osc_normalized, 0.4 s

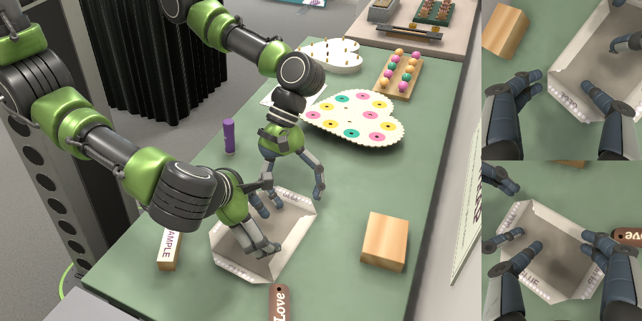R 528 -212 44, 47 29 -84, 43 -90 -7, 59, tips 0 -39 145, 12 38 147, -12 36 147. L 555 -99 30, 44 -41 -80, -88 -39 -28, 59, tips 0 39 146, 12 -37 146, -12 -37 147. Base. Camera 673 -654 601, -30 70 -65, 93 36 -3

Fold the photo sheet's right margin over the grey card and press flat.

[-0.213, -0.270, -0.037, 0.001, 0.000, -0.244, 0.06, 0.000, 0.000, 0.000, 0.000, 0.000, 0.000, 0.000, 0.008, -0.001, 0.000, 0.000, 0.000, 0.000, 0.000, 0.000, 0.00, 0.000, 0.000, 0.000, 0.000, 0.000, 0.000, 0.000, 0.000, 0.000, 0.000, 0.000, 0.000]
